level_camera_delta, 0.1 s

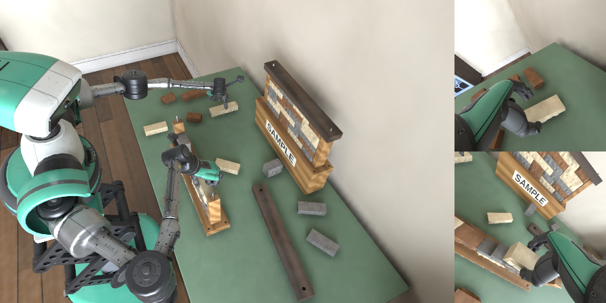R -75 880 573, -10 99 -7, 91 11 39, 38, tips 16 19 124, 25 72 125, 7 73 125, -10 43 56, -22 42 51. L -22 980 1097, 20 98 9, 39 0 -92, 56, tips 15 -11 124, 24 -83 126, 6 -82 126, -10 -40 66, -22 -39 59. Base. Camera 1837, 0 78 63, 100 0 0

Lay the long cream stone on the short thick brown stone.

R501506495499500498485t504537487i497479494m498480492r500500500l500500500 L500524499500500500492t500496500i500505500m500505500r500500500l500500500 B500500500
